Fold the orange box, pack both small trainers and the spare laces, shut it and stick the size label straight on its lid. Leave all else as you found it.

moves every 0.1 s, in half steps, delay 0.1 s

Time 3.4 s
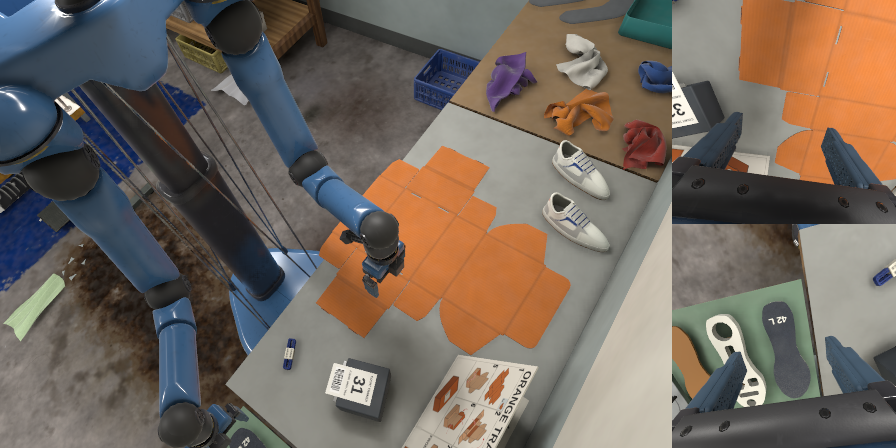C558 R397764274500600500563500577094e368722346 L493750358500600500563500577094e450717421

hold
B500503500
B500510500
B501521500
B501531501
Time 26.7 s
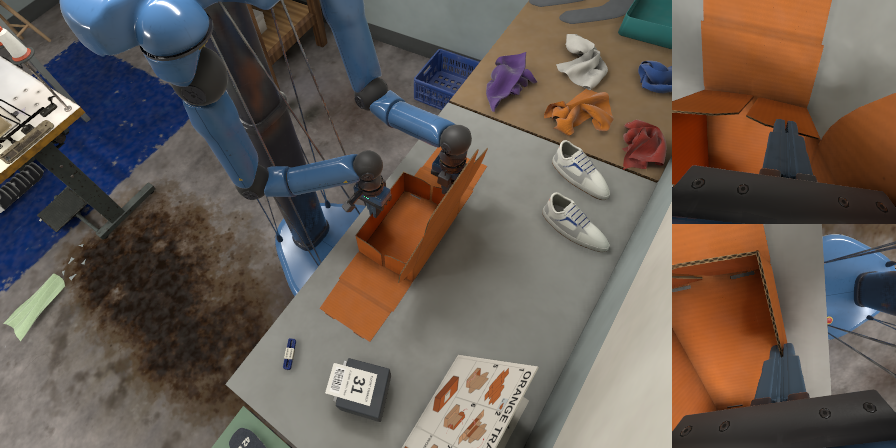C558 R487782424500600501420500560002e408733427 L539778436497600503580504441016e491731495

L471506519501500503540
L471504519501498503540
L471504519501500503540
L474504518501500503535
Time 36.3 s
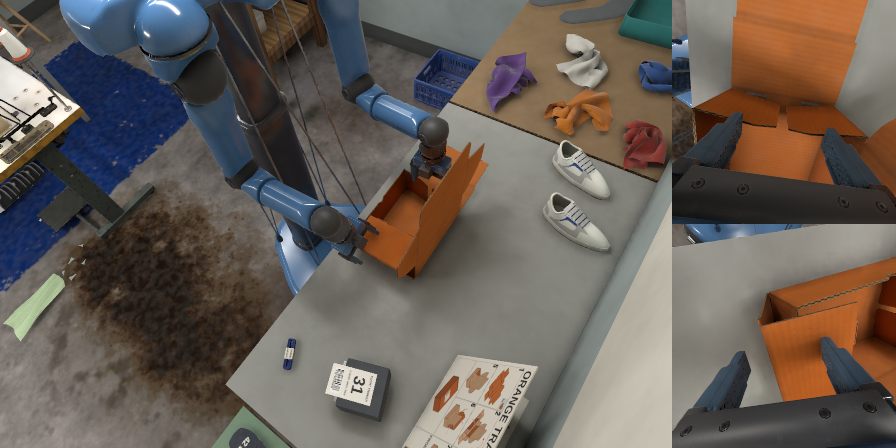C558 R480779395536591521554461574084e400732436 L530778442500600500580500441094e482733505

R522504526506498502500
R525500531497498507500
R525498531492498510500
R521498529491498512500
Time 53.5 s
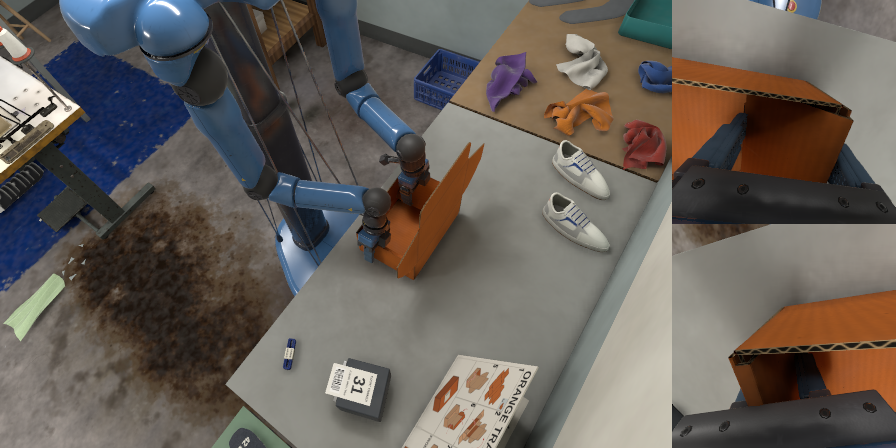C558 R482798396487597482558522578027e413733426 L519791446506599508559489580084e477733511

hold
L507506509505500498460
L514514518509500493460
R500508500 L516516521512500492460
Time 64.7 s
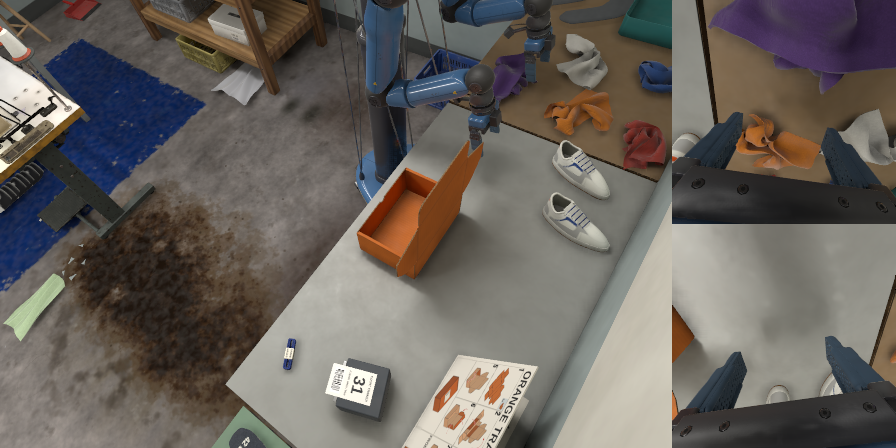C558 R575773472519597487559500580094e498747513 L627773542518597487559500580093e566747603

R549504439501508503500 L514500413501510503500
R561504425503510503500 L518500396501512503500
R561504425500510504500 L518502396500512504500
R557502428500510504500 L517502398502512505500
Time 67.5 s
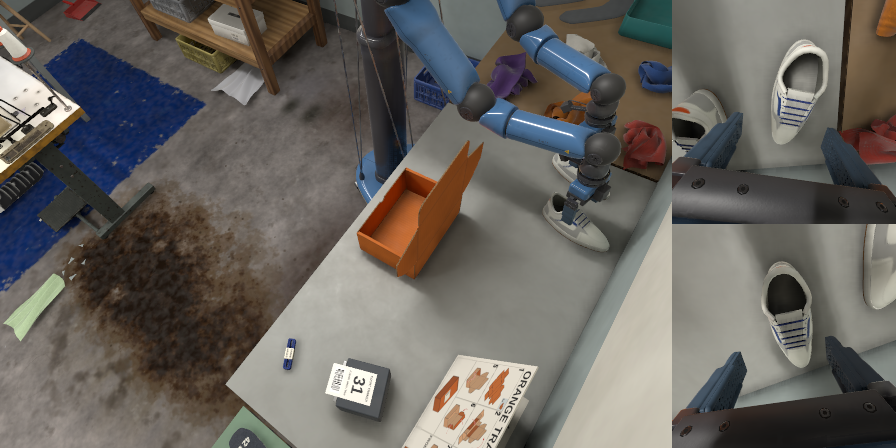C558 R625775408507599490580500561094e559722465 L641775453507599490583500556093e604718532

R517552517500494500500 L510554512500498500500
R520580520500492500500 L511582515
R513592511 L507592509
R505584504 L503582503
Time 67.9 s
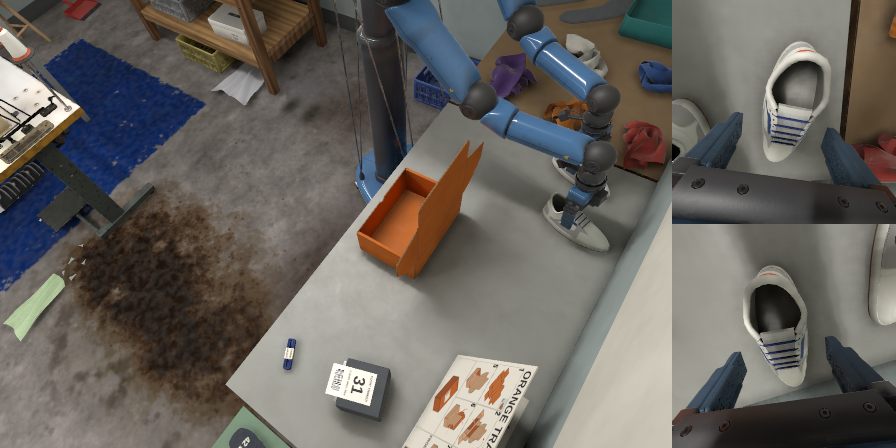C558 R628791411507599491577500564094e562721466 L643791455507599490582500557093e605718532

R500562500 L500560500
R498536499 L498536499
L498514499500500500500
hold
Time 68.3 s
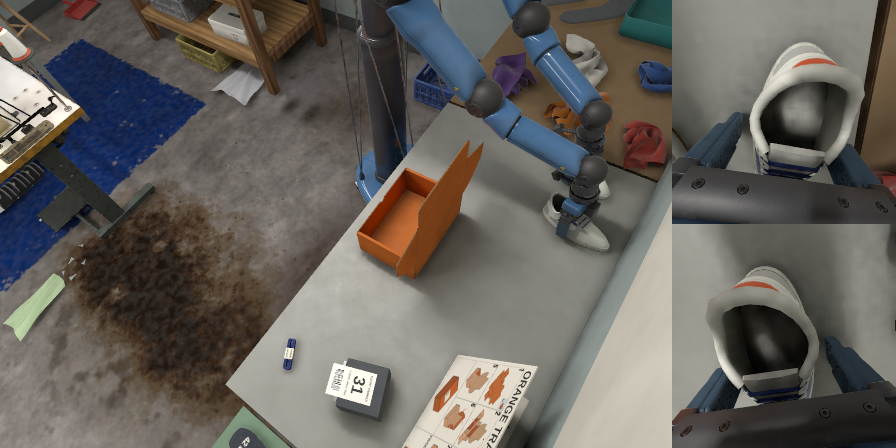C558 R628801411507599491577500564094e564718465 L643801455507599490582500557093e607713528

hold
R500500500
hold
R500500500
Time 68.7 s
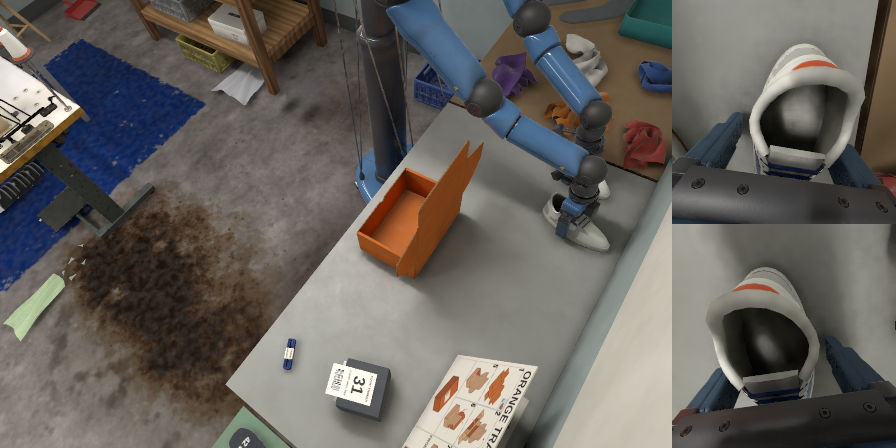C558 R628800411508599491577500564094e564718465 L643800456507599490582500557093e607713528

hold
hold
R499496502 L499496502
hold
hold
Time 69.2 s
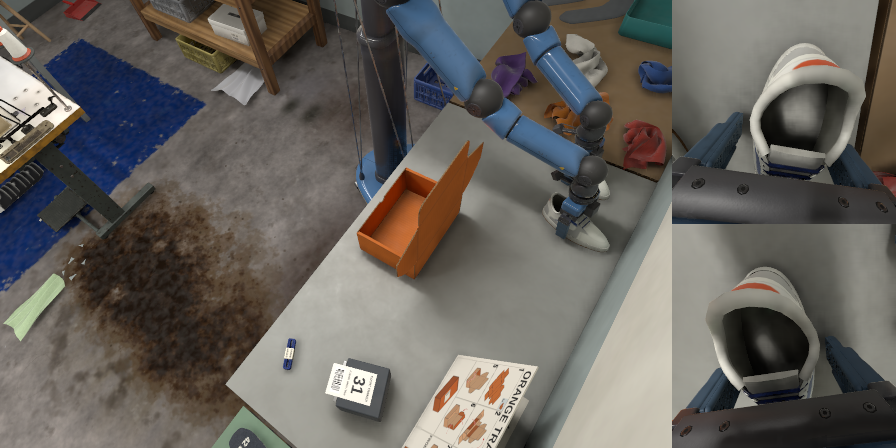C558 R628800411508599491577500564094e564718465 L643800455507599490582500557093e606713529

hold
R498500499500500500460 L500500500500500500460
R498500499500500500460 L500500500500500500460
R500500500500500500460 L499498502500500500460
hold
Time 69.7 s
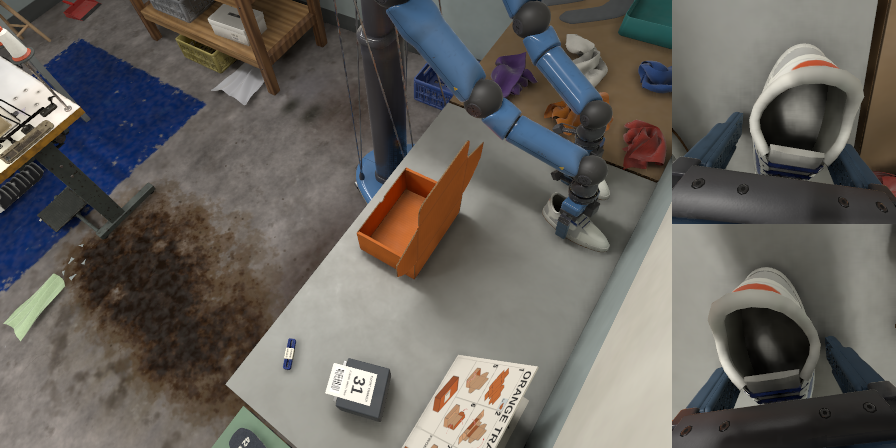C558 R628800411508599491577500564087e563718465 L643800456507599490582500557093e606714529

R499498502500500500460
R499498502500500500490 L498500499500500500460
R500498500500500500490 L498500499500500500490
R500498500500500500490 L500500500500500500490
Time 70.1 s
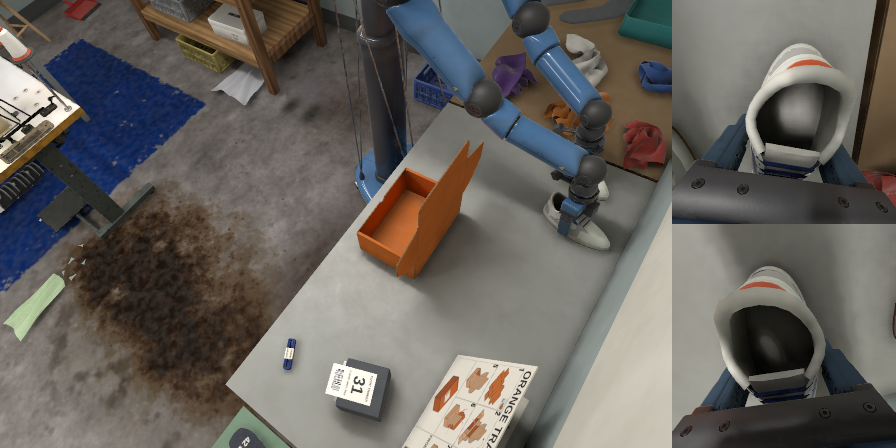C558 R628800412508599491577500564074e563719465 L643800456507599490582500557074e606714529

R500488500 L499488502498500499490
R500466500499498497500 L500464504497498497500
R499448502497496497500 L501444509495498496500
R495442507495494496500 L499436515495498496500
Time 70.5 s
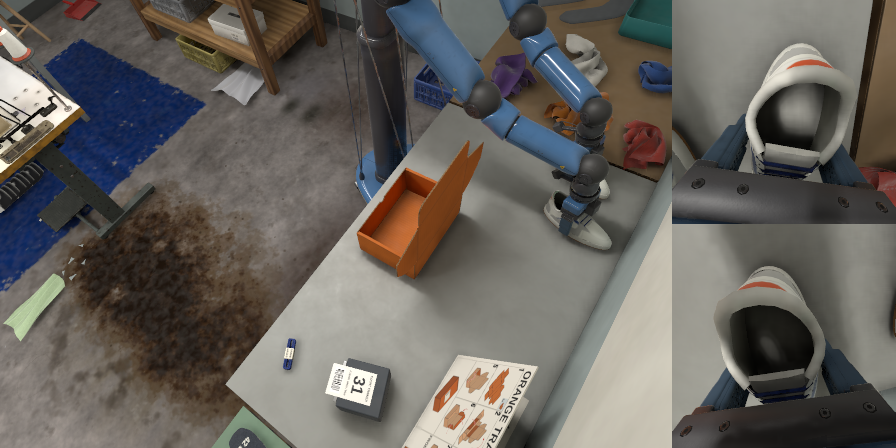C558 R628797411508599490577500564074e562721466 L643797456508599489582500557074e605718532

R483448523493492495500 L497446537496496494500
R468456539491488495500 L496456561494496493500
R457458550491486495500 L494460579495496492500
R449456560491486495500 L493460592495496492500
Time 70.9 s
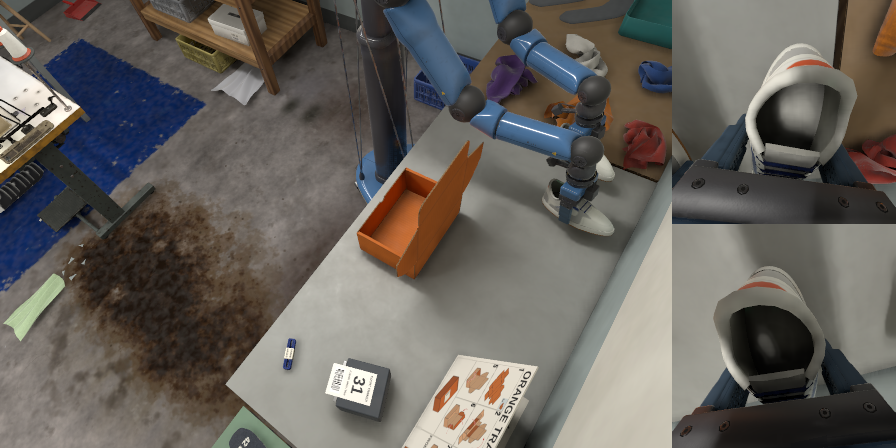C558 R624786416513598486572500569074e553730473 L643785464512598485581499559074e600730544

R445458567491486495500 L492460600495496492500
R442460568491486495500 L493460602495494492500
R442460568491488495500 L491462602495494492500
R442462568493488495500 L491464602497494492500
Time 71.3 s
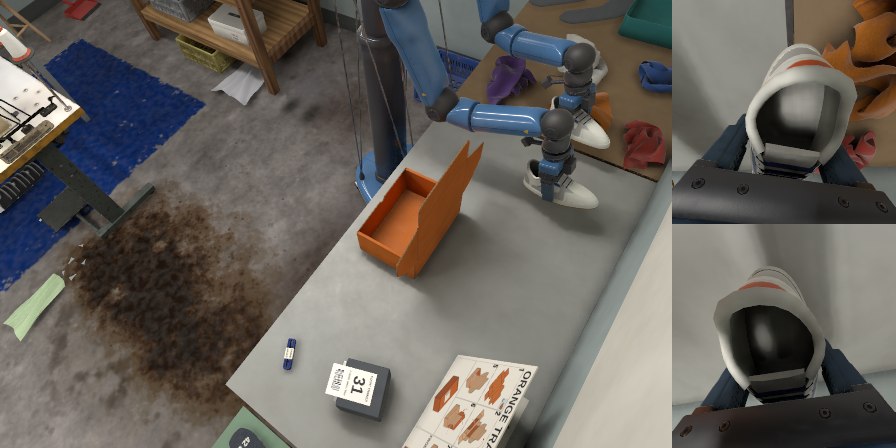C558 R611775432520596480563503577074e535743490 L641775487520596480578497563074e590743568

R442464568493486495500 L493464602496494494500
R442462568493486495500 L493464602496496494500
R441462570493488495500 L491464602497496492500
R443462571493488495500 L491462602495494490500
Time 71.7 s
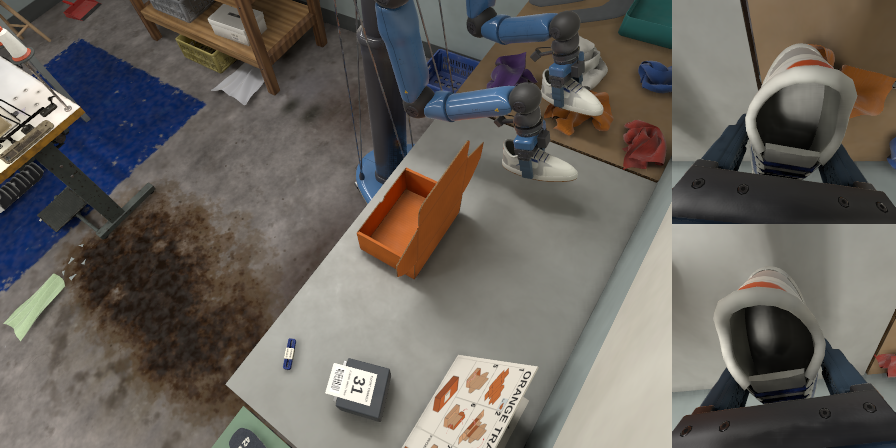C558 R598767447526594477556505583074e521747501 L639767510526594477576496565074e582748584

R442462568492486493500 L493462604495494492500
R442462568494486493500 L493462602497494492500
R453470555495490496500 L493470581498494493500
R477486528 L496486539
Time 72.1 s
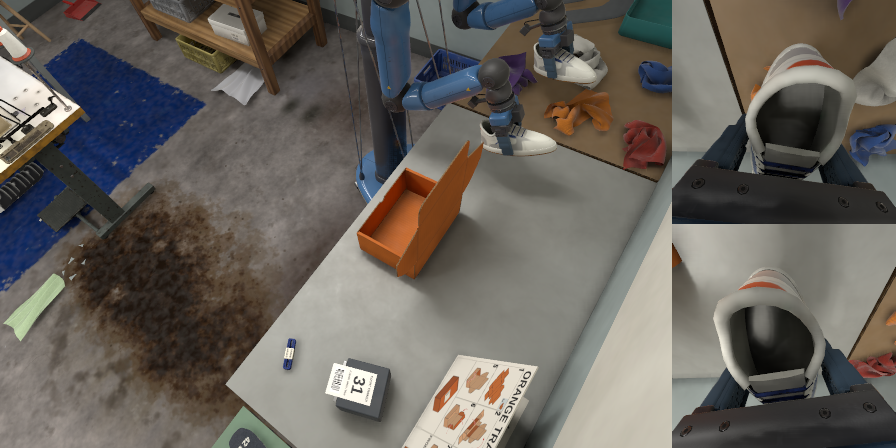C558 R586758462533591475548507588074e506748509 L637758532533591474572494569074e572748597

R496498505500498500500 L501498509
R503502497
hold
hold
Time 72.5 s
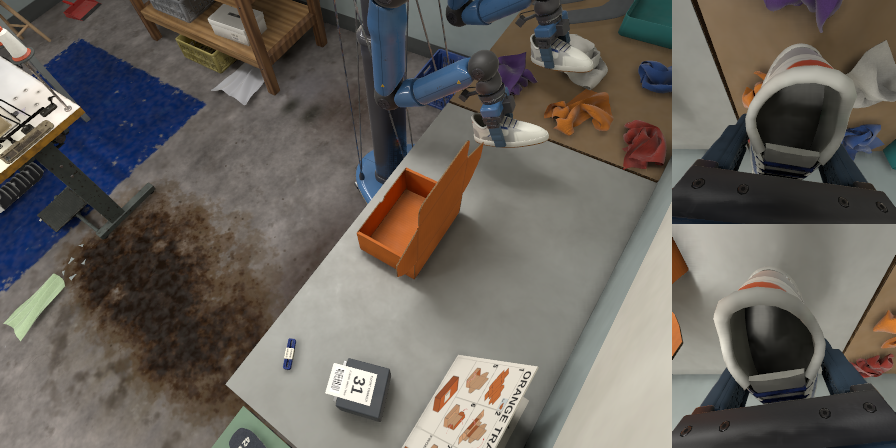C558 R584758464534591475546507588074e505748510 L637757535533591475572493569074e571748597

hold
L499498504
R499498502
hold
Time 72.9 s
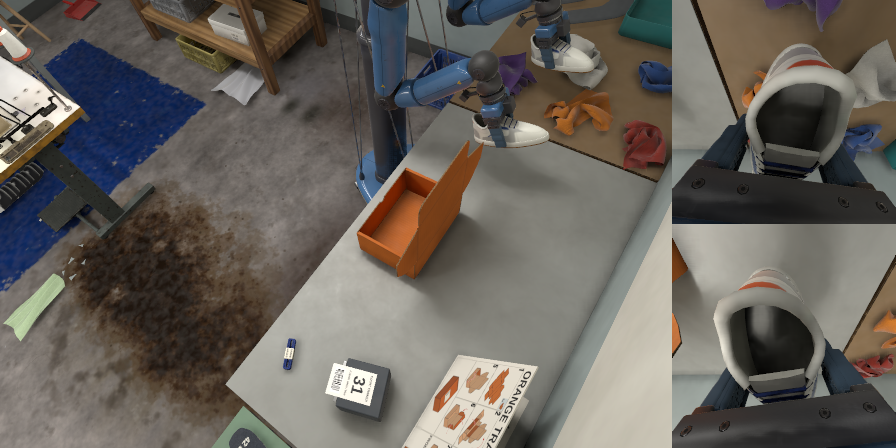C558 R584757464534591475546507588074e505748510 L637757535534591475572493569074e571748598

hold
hold
hold
R497490501e500492500 L497490501e499492502
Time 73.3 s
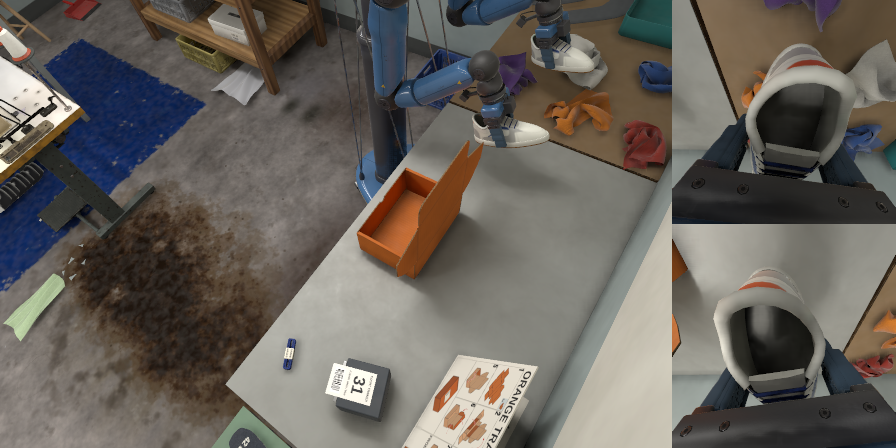C558 R584758464534591475546507588074e505748510 L638758535533591475572493569074e571748598

R499474502e500476500 L497474501e499476502
R500458500e503462499 L500458500e500462500
R500450500e505458498 L500450500e503458497
R498450499e505460498 L500450500e503458497
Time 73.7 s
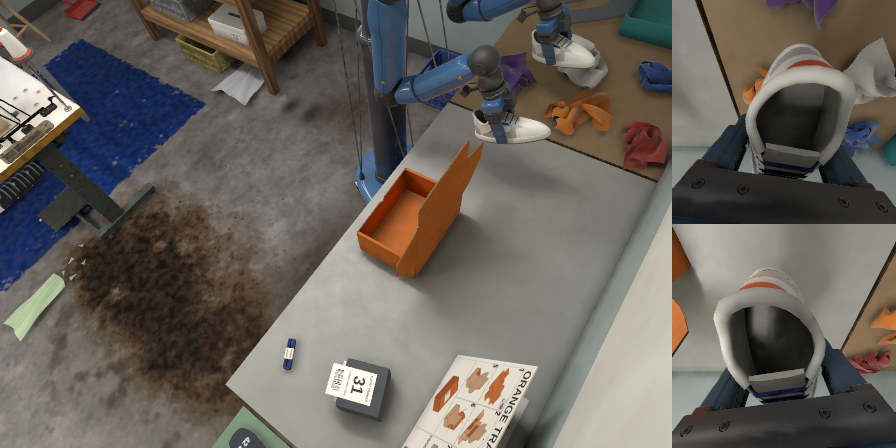C558 R584751464534591475546507588074e506741509 L637751535534591475572493569074e571741597

R499454502e503460499 L500454500e501460498
R499466502e495460502 L500466500e496458505
R500482500e492470503 L499482502e493470508
hold
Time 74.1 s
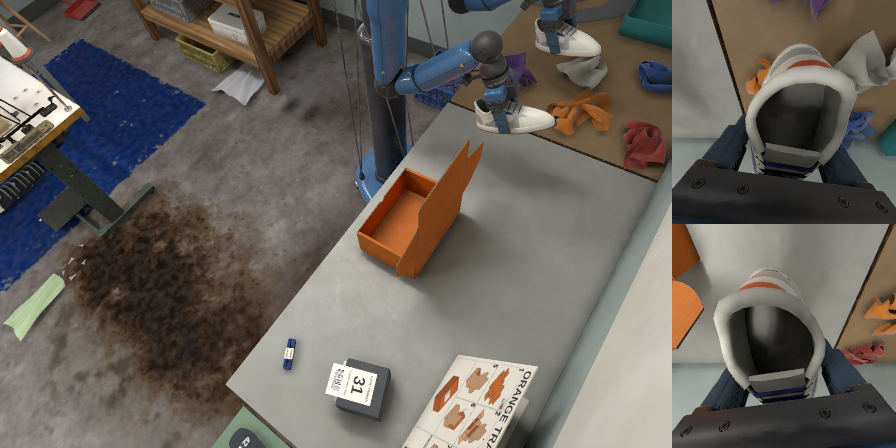C558 R584743464534591475546507588074e506734509 L637743535534591475572493569074e571734597

hold
hold
R500498500
hold
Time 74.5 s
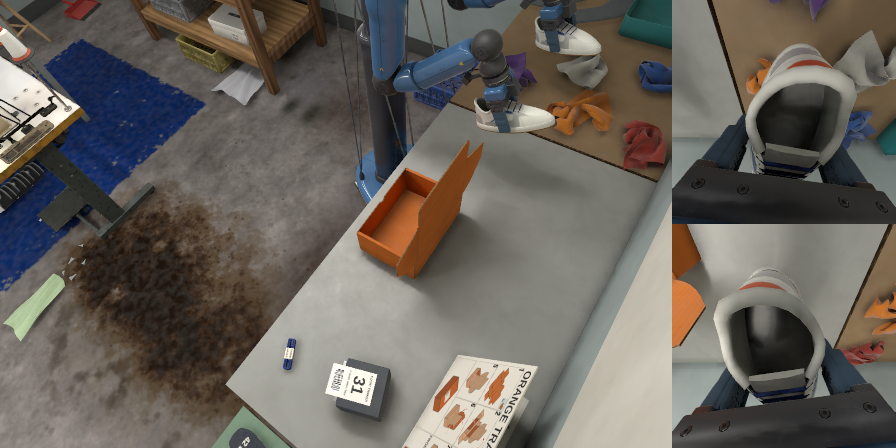C558 R584742464534591475546507588074e505733510 L637742535534591475572493569074e571733598

B497498500
B490494500
L496498500 B481490500
B473485500
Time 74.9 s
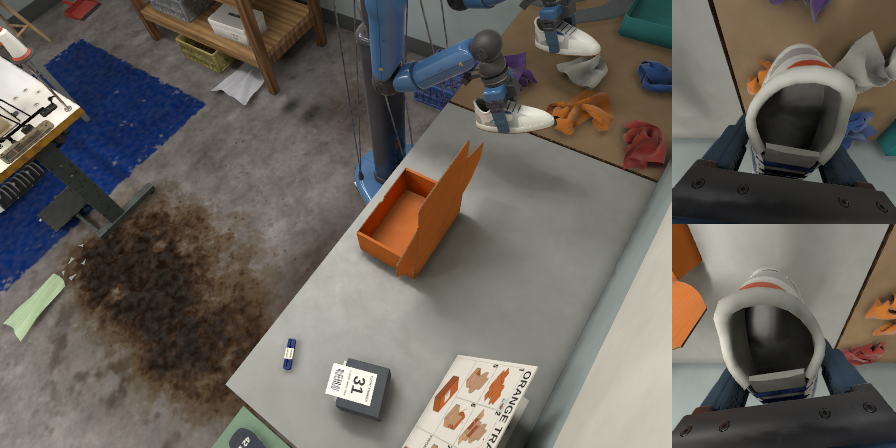C558 R582743464533591475546508588074e500733510 L635743535533591475572493569074e566733598

B466481499
B460478499
B456476499
B454474500
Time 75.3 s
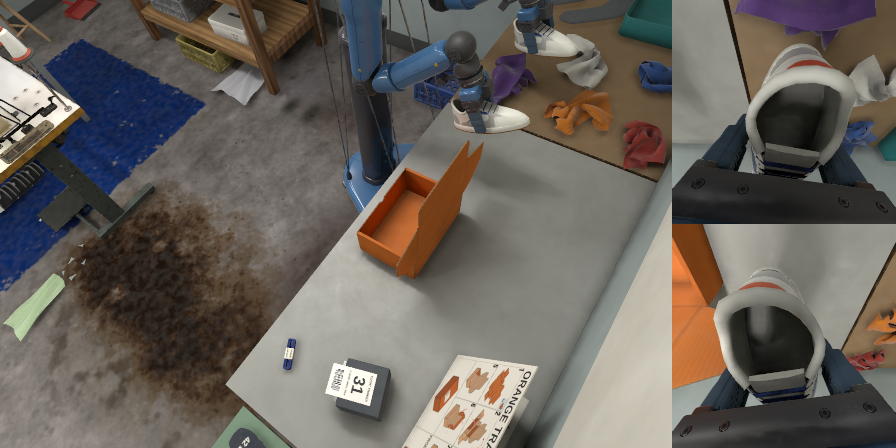C558 R563742467534591475547507588074e481733513 L616742538533591475572493569074e547733601

B453474500
B453475499
B456476499
B461478500
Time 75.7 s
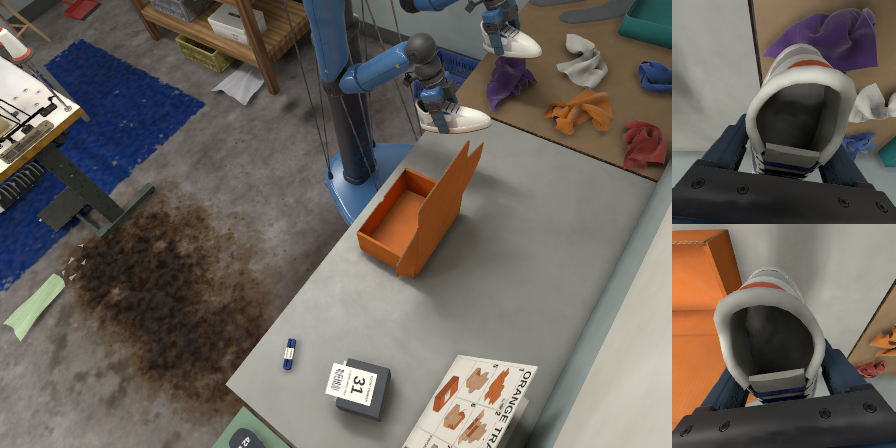C558 R539742470534591475547507588074e458733516 L592742541533591475572493569074e524733604

B466481500
B472485499
B479488500
B488493500
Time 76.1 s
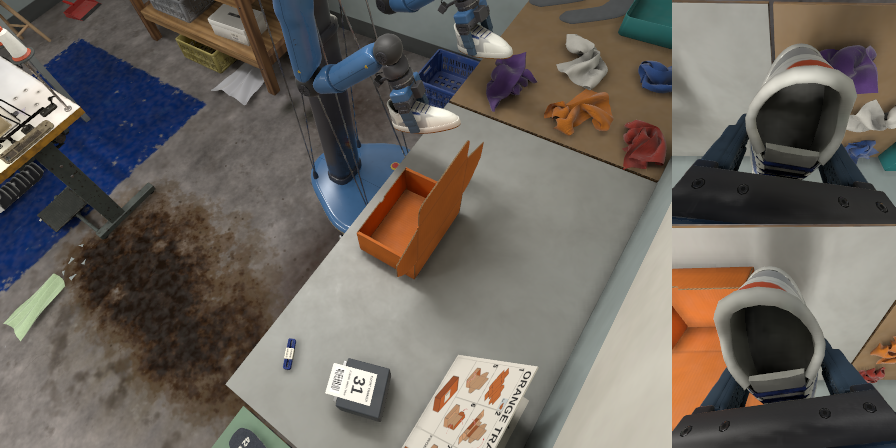C558 R522742472534591474547507588074e443733518 L576742543534591475572492569074e509733606

B496497500
B500495500
B500489500
B499482500
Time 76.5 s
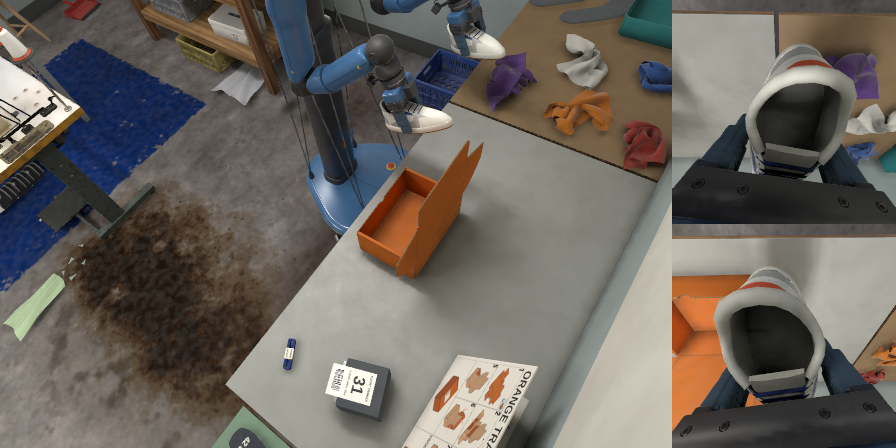C558 R520742472533591474547508588074e440733517 L574742543533591474572493569074e507733604

B498475500
B498468500
B498463500
B498458500
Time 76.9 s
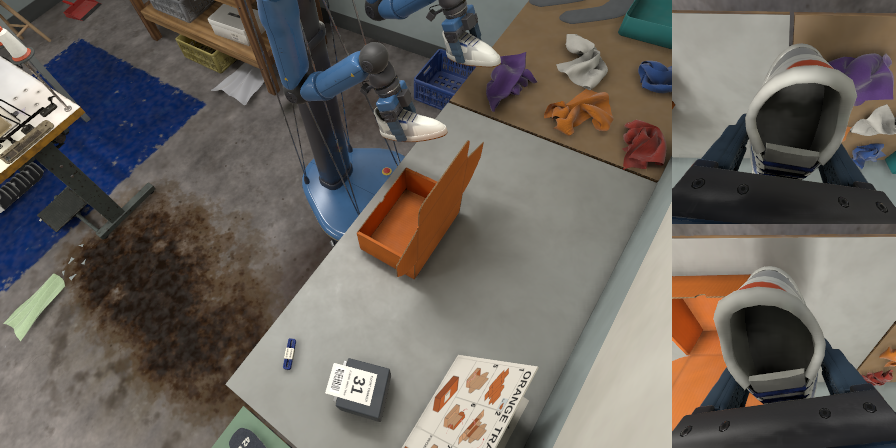C558 R514742464533591474547508588074e435733510 L567742535533591475572493569074e501733597

B498454500
B498451500
B498448500
B498446500
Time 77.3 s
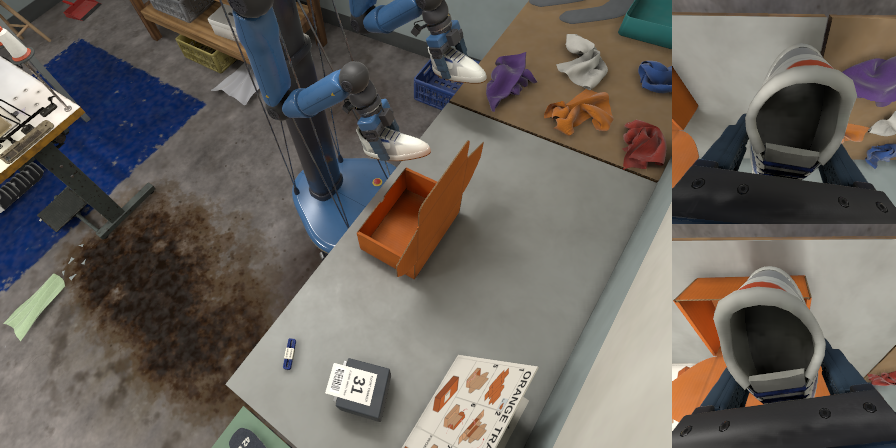C558 R501742448533591474547508588074e422733494 L554742519533591475572493569074e488733582

B497445500
B497445500
B497446500
B498448500
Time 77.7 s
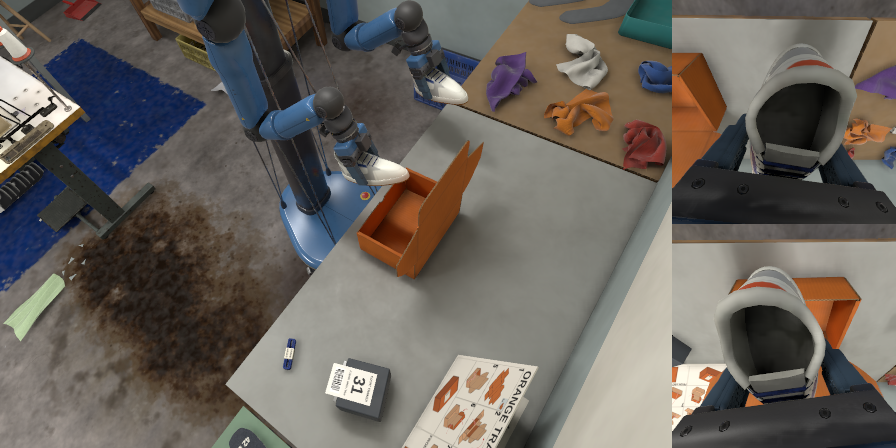C558 R483742427534591475547507588074e402733471 L536742498533591475572493569074e468733559

B498451500
B498454500
B498458500
B498463500
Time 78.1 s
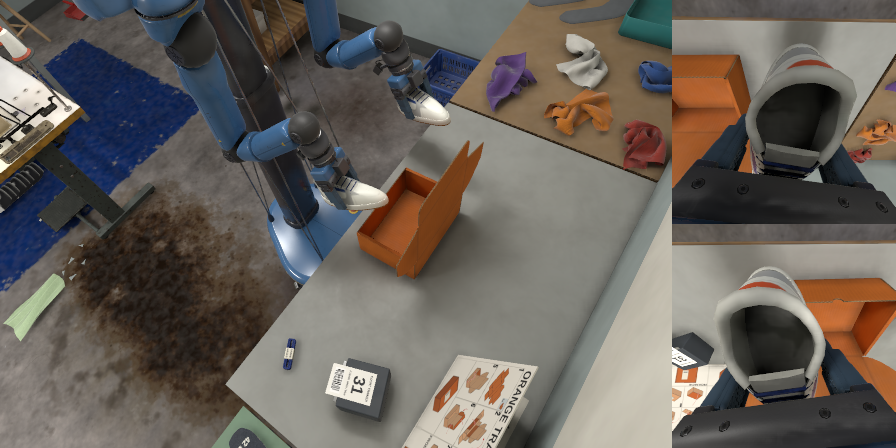C558 R470742410534591475547507588074e389733455 L523742481533591475572493569074e455733543

B498470500
B499476500
B499482500
B500488500
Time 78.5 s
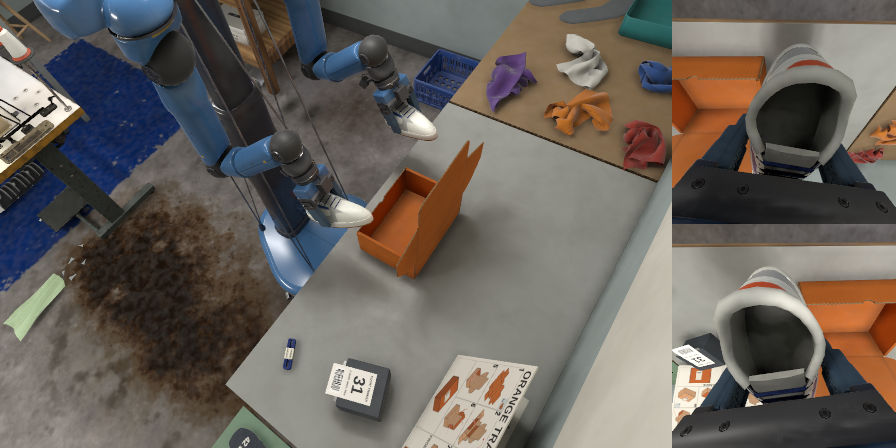C558 R462742401534591475547507588074e383733448 L515742472534591475572492569074e449733535

hold
hold
hold
hold
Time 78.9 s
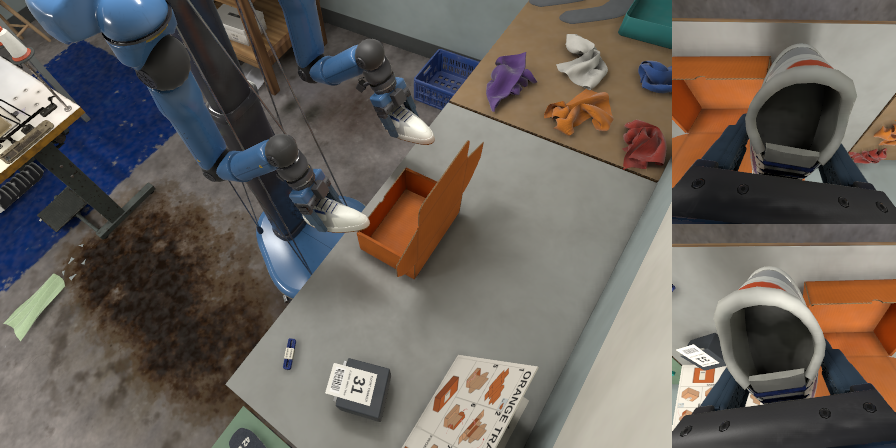C558 R460742399534591475547507588074e381733445 L514742470533591475572493569074e447733533

hold
hold
hold
hold
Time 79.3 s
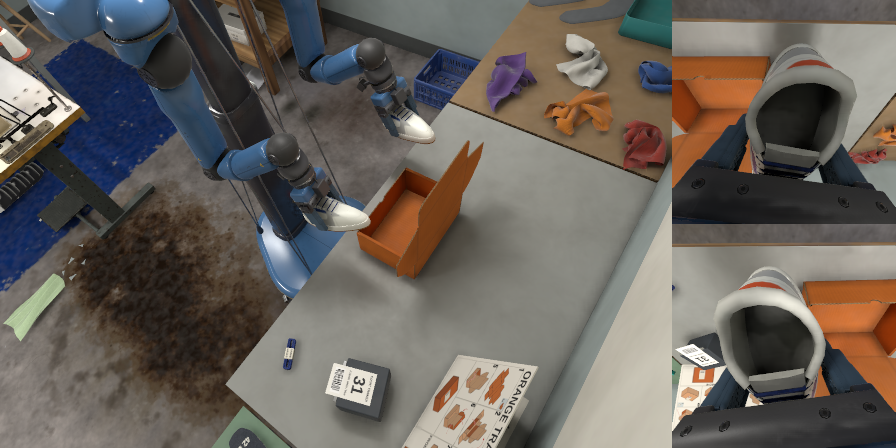C558 R460742399534591475547507588074e381733445 L514742470533591475572493569074e447733533

hold
hold
R525508507497486503500 L497504503504510500500
R550520515495470507500 L493508506507518498500
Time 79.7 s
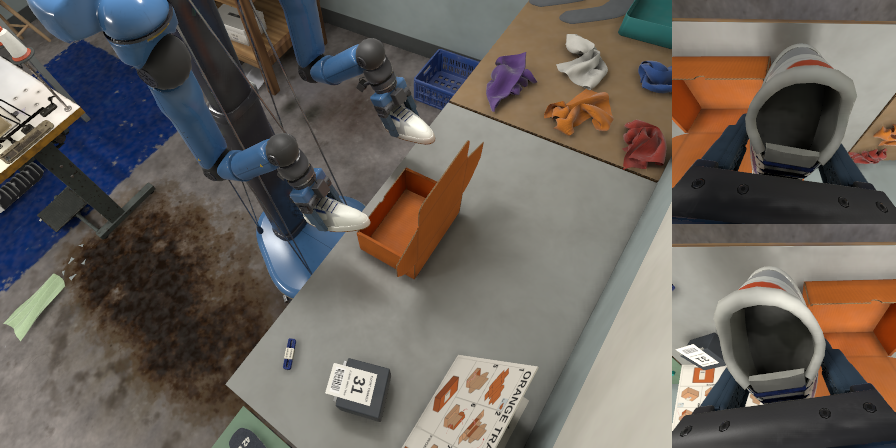C558 R461743399534591475546508589074e382733445 L514742470533591475573492568074e447733533

R562524517495464507500 L493510506507520498500
R562522517496464505500 L495510507509520499500
R561522519495464507500 L495510507509520499500
R561522521495466507500 L493508506509522499500
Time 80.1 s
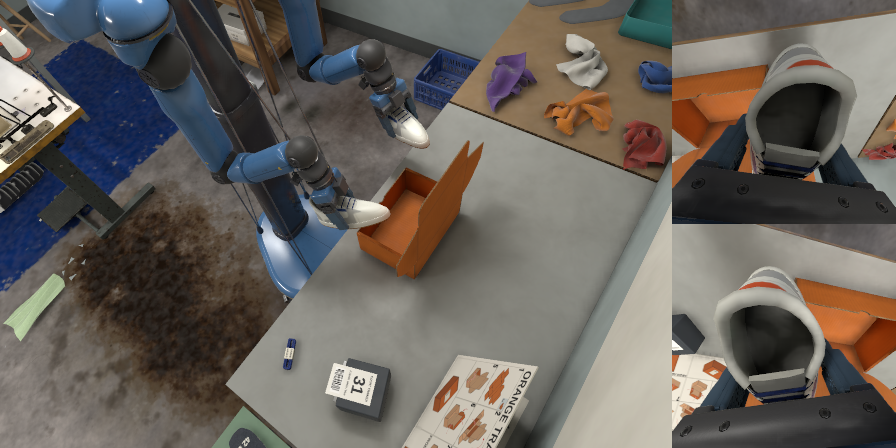C558 R475748403535592481520513597074e391733441 L512745471530592476582488555074e446733534

R559522520495466507500 L493508508508522497500
R559522520495464507500 L495510509508520497500
R559522518495466507500 L495510507509520499500
R559522518495466507500 L495508507509522499500
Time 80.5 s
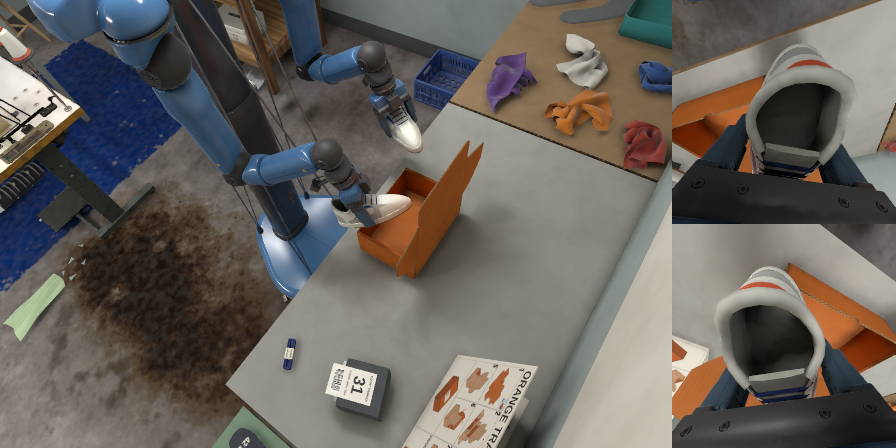C558 R488754407534593486492517598074e401732438 L511747473528593477590483540074e445732535

R559522518496466505500 L495508507507522498500
R557522519494464504500 L493510506507520498500
R553522518493466506500 L493510506509520499500
R551522517495466507500 L495510507509522499500
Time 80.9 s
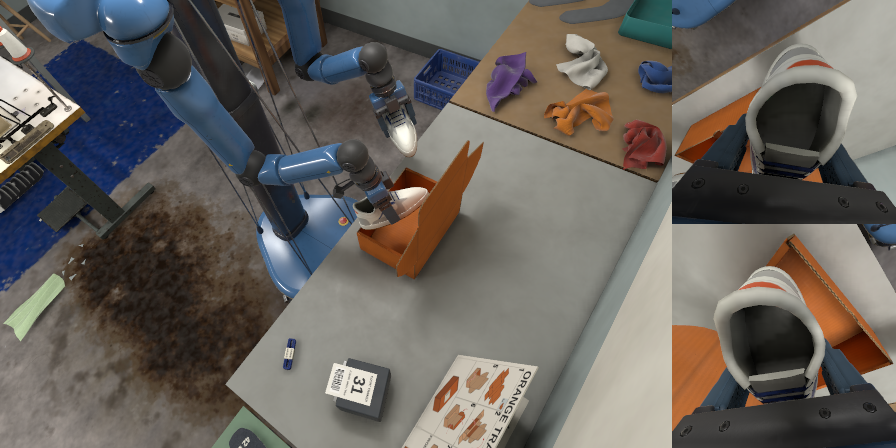C558 R501759411532594491465520592074e411729436 L510750474525594478595480524074e444732536

R546524515495466507500 L495508507507522498500
R538526512493466506500 L495508509507520498500
R526528510493466508500 L495510509509520499500
R516532504495468509500 L495510507509520499500
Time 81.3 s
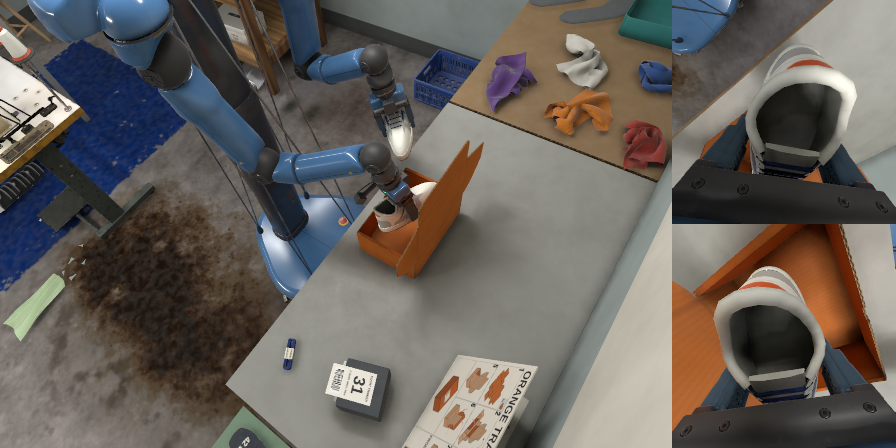C558 R510765414529596495444521580074e418727435 L509752476523595480597478508074e444732536

R511546493499480508500 L493508506507522498500
R510560485503494508500 L493508506507522498500
R513564482506500507500 L495508507507520498500
R513564482504500506500 L495510507509520499500
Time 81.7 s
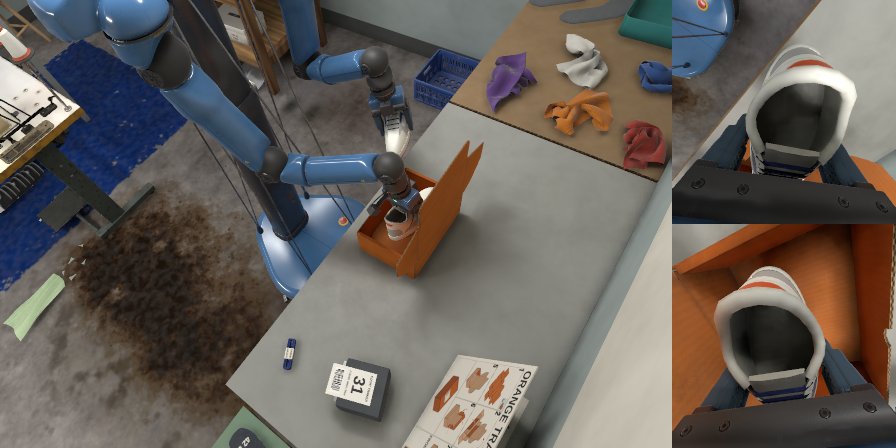C558 R514775413523597498431518570074e423725433 L508754477521596482597478491074e443732537

R510556485503500503500 L495510507509522499500
R507550492501500503500 L495508507507522498500
R506548496501498503500 L495508509507520498500
R506544496 L495508509507520498500
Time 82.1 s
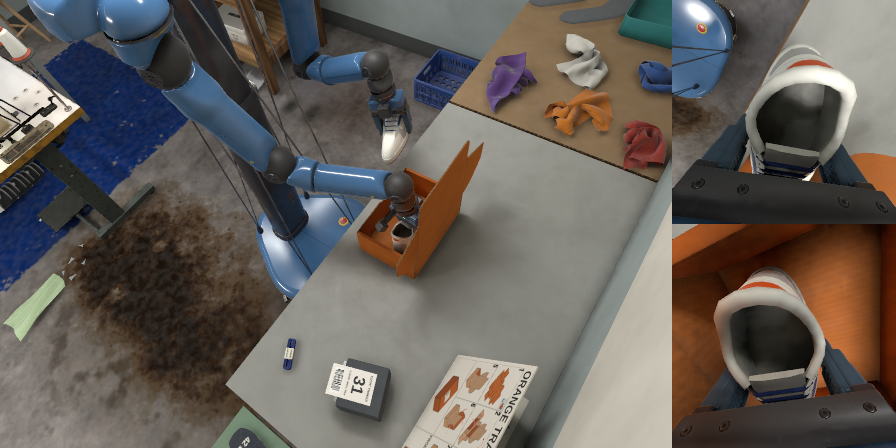C558 R516790410518598501430512570074e430721430 L507757479519597485593478472074e442732537

R503536497 L496504505504512500500
R500526500
R500512500
R500502500
